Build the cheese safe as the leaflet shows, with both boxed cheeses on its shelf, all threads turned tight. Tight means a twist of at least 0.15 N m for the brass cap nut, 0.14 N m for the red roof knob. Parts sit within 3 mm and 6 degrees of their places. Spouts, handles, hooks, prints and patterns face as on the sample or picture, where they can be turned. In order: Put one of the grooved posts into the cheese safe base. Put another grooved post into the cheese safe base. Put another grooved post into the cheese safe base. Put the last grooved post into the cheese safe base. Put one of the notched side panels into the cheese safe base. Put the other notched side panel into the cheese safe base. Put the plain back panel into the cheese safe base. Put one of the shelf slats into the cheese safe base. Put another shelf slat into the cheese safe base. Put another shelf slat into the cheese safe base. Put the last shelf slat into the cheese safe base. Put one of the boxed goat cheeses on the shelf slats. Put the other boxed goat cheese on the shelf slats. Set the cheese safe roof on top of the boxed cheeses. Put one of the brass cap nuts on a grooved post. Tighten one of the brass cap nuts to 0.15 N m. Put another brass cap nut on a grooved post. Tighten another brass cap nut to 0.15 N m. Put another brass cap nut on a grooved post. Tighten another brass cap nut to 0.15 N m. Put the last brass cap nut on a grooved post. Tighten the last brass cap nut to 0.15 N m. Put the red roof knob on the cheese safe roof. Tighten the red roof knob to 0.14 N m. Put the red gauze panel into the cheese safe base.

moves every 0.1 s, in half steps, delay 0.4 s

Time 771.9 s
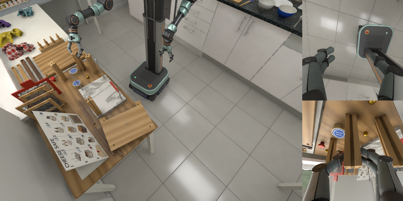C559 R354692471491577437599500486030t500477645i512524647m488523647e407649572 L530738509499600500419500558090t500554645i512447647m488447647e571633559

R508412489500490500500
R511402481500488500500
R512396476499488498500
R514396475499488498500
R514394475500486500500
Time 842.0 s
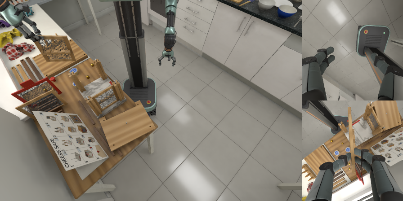C559 R365610412527596510524504403002t500491645i512509646m488509647e319572476 L530725477500600500400500499090t500554645i512447647m488447647e533620542

R513560518497484490500
R504540512
R503520505500498500500
hold
hold
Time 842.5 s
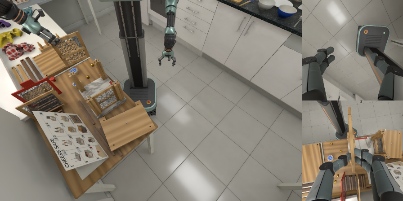C559 R376623420540589523559494419002t500491645i512509646m488509647e320578478 L530725477500600499400500499090t500554645i512447647m488447647e533620542

hold
R503502501498500496500
R505506502497500495500
R505504502
R504500500499500498500
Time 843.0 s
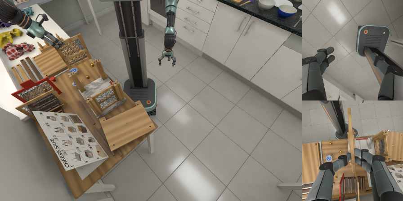C559 R376627421540589523560494420002t500491645i512509646m488509647e320579479 L530725477500600499400500499090t500554645i512447647m488447647e533620542

hold
hold
R501498502
R502502504
R502506504
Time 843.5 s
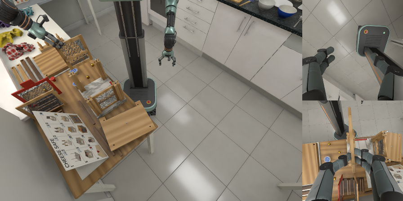C559 R377629421542588522560491420002t500491645i512509646m488509647e319575480 L530725477500600499400500499090t500554645i512447647m488447647e533620542

R503508501
R503508501
R501508502
R501510502
R503510501
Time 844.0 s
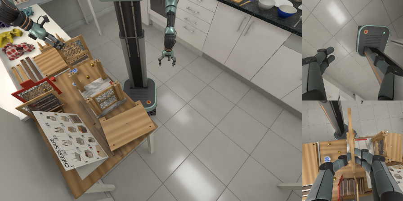C559 R377630421542588522560491420002t500491645i512509646m488509647e319573480 L530725477500600499400500499090t500554645i512447647m488447647e533620542

R504508503
R502506504
R501508502
R503510501
R503508501
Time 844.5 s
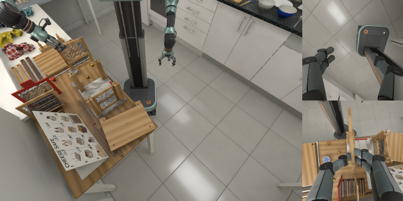C559 R377633421542588522560491420002t500491645i512509646m488509647e320580481 L530725477500600499400500499090t500554645i512447647m488447647e533620542

R501508502
R501508502
R503508501
R503508501
hold
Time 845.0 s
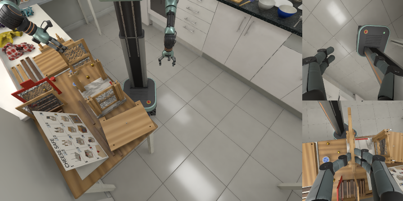C559 R377636421542588522560491420002t500491645i512509646m488509647e321584481 L530725477500600499400500499090t500554645i512447647m488447647e533620542

hold
hold
R502516504
R502536504t500523488i500481491m500479490
R501550502
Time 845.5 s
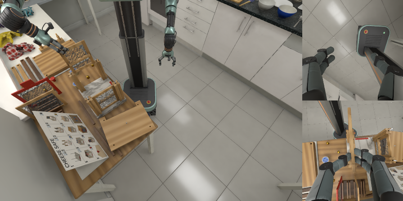C559 R377638421542588522560491420002t500491645i512509646m488509647e322588482 L530725477500600499400500499090t500554645i512447647m488447647e533620542

R500558500
R503564501
R503564501
R503564501
R501564502
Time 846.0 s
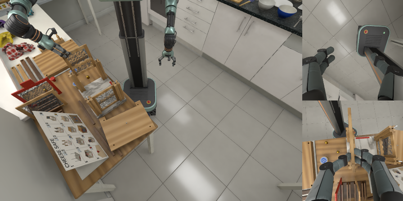C559 R377647421542588522560491420002t500490645i512509646m488509647e325596483 L530725477500600499400500499090t500554645i512447647m488447647e533620542

R501564502
R501562502
R501560502
R502554499
R502540499
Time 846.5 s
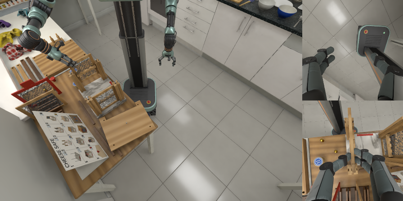C559 R377665421543588522560491420002t500490645i512509646m488508647e336613486 L530725477500600499400500499090t500554645i512447647m488447647e533620542

R501526502
R501518502
R501514502
R500508500
R500502500
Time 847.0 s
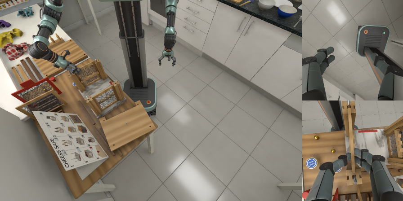C559 R377679421542588522560491420002t500490645i512509646m488508647e346623487 L530725477500600499400500499090t500554645i512447647m488447647e533620542

hold
hold
R500498500t500512495i500490496m500490496
Rt500500499i500499500m500499500
Rt500499500i500501500m500501500
R501498502t500498500i500503500m500503500
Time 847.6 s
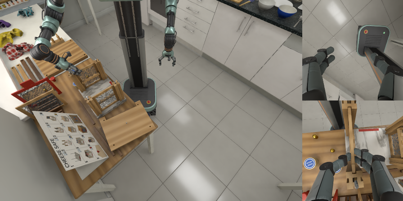C559 R377682421542588522560491420002t500490645i512509646m488509647e348625487 L530725477500600499400500499090t500554645i512447647m488447647e533620542

Rt500497500i500504500m500504500
Rt500492500i500508500m500509500
R500498500
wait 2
R501486502
R501468502
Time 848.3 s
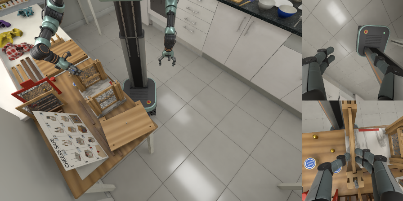C559 R377682421542588522560491420012t500485646i512514647m488514647e348625487 L530725477500600499400500499090t500554645i512447647m488447647e533620542

R495446494495500507500
R483426484488500517500
R465434466485502523500
R446460447482502527500
R433484433480502528500
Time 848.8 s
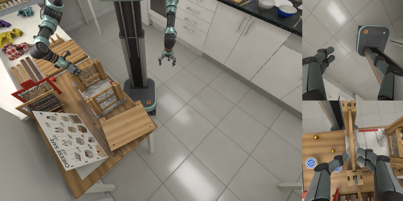C559 R377679421542588522560491420022t500480646i512519647m488519647e346623487 L530725477500600499400500499090t500554645i512447647m488447647e533620542

R429500431479504529500
R429510431479504529500
R430516432480502530500
R433518433478502531500
R430520432478502531500
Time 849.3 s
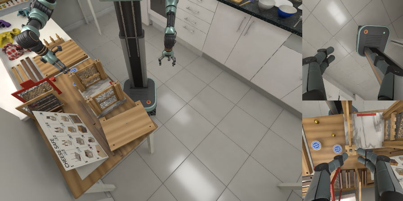C559 R364666410522597508561493421022t500480646i512519647m488519647e338615483 L530725477500600499400500499090t500554645i512447647m488447647e533620542

R429520431477502530500
R429520431477502530500
R434520435479504529500
R435520439479502529500
R451514451482502522500
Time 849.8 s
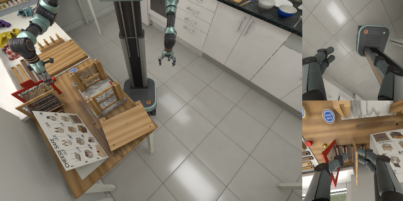C559 R344670390495599489560494420023t500480646i512519647m488519647e343620476 L530725477500600499400500499090t500554645i512447647m488447647e533620542

R469508469488502515500
R483504484494500510500
hold
R501500502
hold
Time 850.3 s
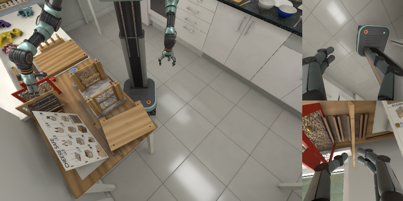C559 R325675373471591471560494420023t500480646i512519647m488519647e350624469 L530725477500600500400500499090t500554645i512447647m488447647e533620542

hold
hold
R504510498t500501500i500499500m500498500
R504522498497498499500t500506498i500495498m500494498
R503530501t500503500i500497500m500496500
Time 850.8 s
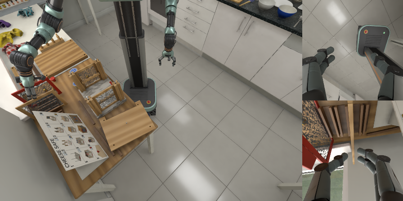C559 R323676370467589469560495420023t500480646i512519647m488519647e351625467 L530725477500600499400500499090t500554645i512447647m488447647e533620542

R502532504t500506498i500495499m500495498
R503524501t500500501i500500501m500500501
R501514502m500501500
R500504500
R501502502
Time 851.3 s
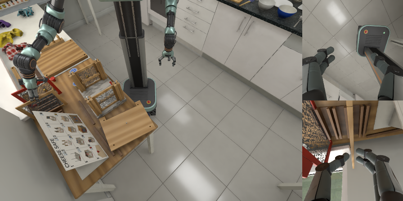C559 R323682370467589468560493421015t500484645i512516646m488515646e353626467 L530725477500600499400500499090t500554645i512447647m488447647e533620542

hold
hold
Rt500505500i500495500m500496500
R501500502t500506500
Rt500506500i500494500m500495500
Rt500506500i500494500m500495500
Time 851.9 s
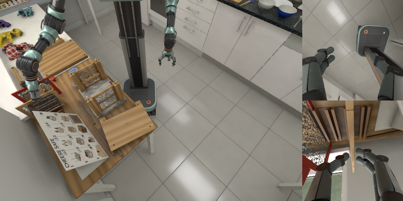C559 R323685370467589468560493421015t500483646i512516647m488516646e355627467 L530725477500600500400500499090t500554645i512447647m488447647e533620542

Rt500501500i500497500m500495500
Rt500505498i500496498m500497499
Rt500515492i500489494m500490495
Rt500524487i500482491m500484492
Rt500525485i500481490m500482491
Ri500481491
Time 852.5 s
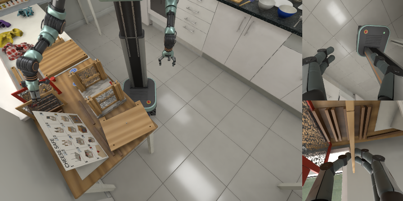C559 R323685370467589468560493421005t500489647i512510648m488511647e355627467 L530725477500600499400500499090t500554645i512447647m488447647e533620542

Rt500524486
Rm500482491
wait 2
R501480502
R501458502
R501432502
R502412504
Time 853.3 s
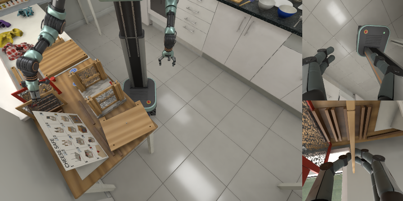C559 R323685370467589468560493421002t500491645i512509646m488510646e355627467 L530725477500600500400500499090t500554645i512447647m488447647e533620542

R501398502
R501394502500498500500
R504394503500486500500
R510398506500472500500
R522400512500458500500
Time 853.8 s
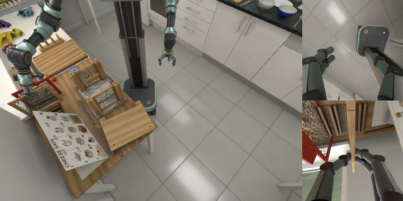C559 R323669370467589468561493421002t500491645i512509646m488510646e350624468 L530725477500600500400500499090t500554645i512447647m488447647e533620542

R537402515500448500500
R556412521500444500500
R572426527500444500500
R584444529502446499500
R593458529501444497500
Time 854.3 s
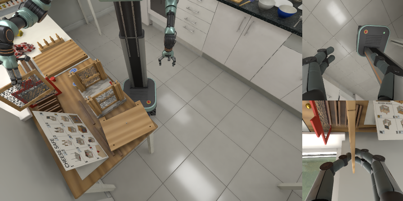C559 R327642371476589461578494438002t500491645i512509646m488510646e335610470 L530725477500600500400500499090t500554645i512447647m488447647e533620542

R596472530499444498500
R597478532499444498500
R599482533501444497500
R598486529499446498500
R597494527499446498500
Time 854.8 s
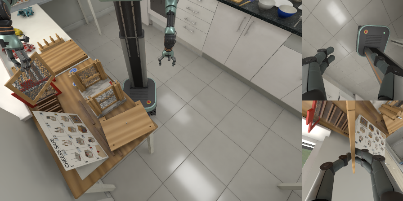C559 R348626378498589454599494485002t500491645i512509646m488510646e322585478 L530725477500600499400500499090t500554645i512447647m488447647e533620542

R593506529500446500500
R582528526500448500500
R563546518500454500500
R537548511500464500500
R514536506500478500500
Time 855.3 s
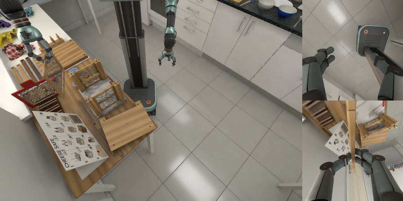C559 R375623386522589459593493536002t500491645i512509646m488510646e323589477 L530725477500600499400500499090t500554645i512447647m488447647e533620542

R504518504500488500500
R499504503
hold
hold
R503498501
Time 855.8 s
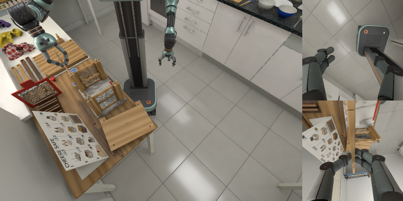C559 R387634390534589469576493565002t500491645i512509646m488510646e336612474 L530725477500600500400500499090t500554645i512447647m488447647e533620542

R503502501502502499500
R502504499504504498500
R500506500
R500506500502502499500
R501508502
R501508502
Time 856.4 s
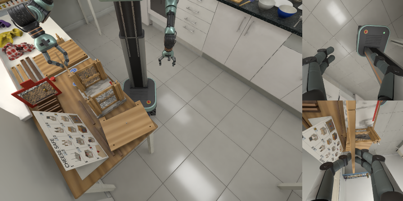C559 R387634390535589470576493565002t500491645i512509646m488510646e337613474 L530725477500600499400500499090t500554645i512447647m488447647e533620542

R501506502
R503504501
hold
R501500502
hold
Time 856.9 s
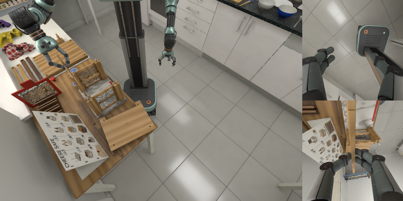C559 R387637389535589471577491564002t500491645i512509646m488510646e339615475 L530725477500600499400500499090t500554645i512447647m488447647e533620542

hold
R501516502
R501536502t500523487m500481490
R502550504
R501558502498500501500
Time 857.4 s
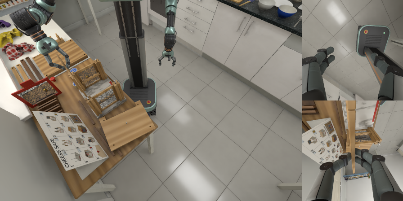C559 R387638389535589470577491564002t500491645i512509646m488510646e339616475 L530725477500600499400500499090t500554645i512447647m488447647e533620542

R501564502
R501562502
R501564502
R501562502
R501564502
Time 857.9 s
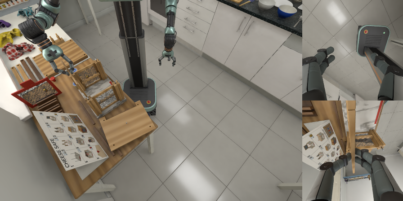C559 R387651389535589470576492564002t500491645i512509646m488510646e344621479 L530725477500600499400500499090t500554645i512447647m488447647e533620542

R499562503
R499560503
R501554502
R501542502
R501528502
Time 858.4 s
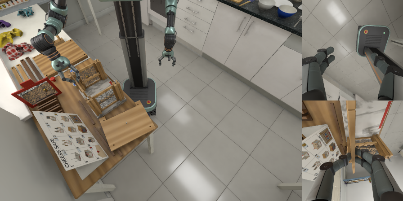C559 R387669389535589470576492564002t500491645i512509646m488510646e353628484 L530725477500600499400500499090t500554645i512447647m488447647e533620542

R501518502
R501514502
R501508502
hold
hold
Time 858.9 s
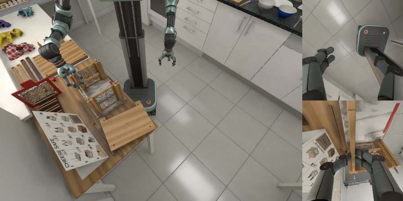C559 R387681389535589470577492564002t500491645i512509646m488510646e359632486 L530725477500600499400500499090t500554645i512447647m488447647e533620542

R500496500t500512495i500490496m500490496
Rt500501500i500499500m500499500
R500496500t500499500i500501500m500501500
Rt500498500i500503500m500503500
Rt500497499i500503499m500503499
Rt500492499i500508499m500508499
Rt500492500i500507500m500507500
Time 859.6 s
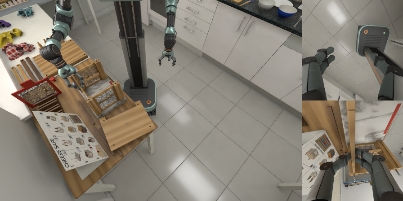C559 R387682389535589470577492564003t500490646i512510647m488510646e360633486 L530725477500600499400500499090t500554645i512447647m488447647e533620542

Rm500504500
R501498502
R501484502m500500501
R501470502500502500500
R500466500505512497500
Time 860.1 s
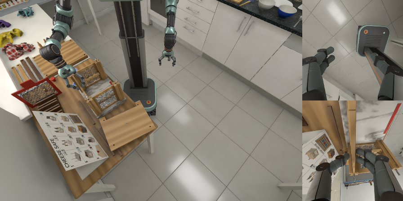C559 R387682389535589470577492564018t500482645i512517646m488517646e360633486 L530725477500600499400500499090t500554645i512447647m488447647e533620542

R500472500513526495500
R497480499520538495500
R495486498523548493500
R492488497523552493500
R492492497523550493500
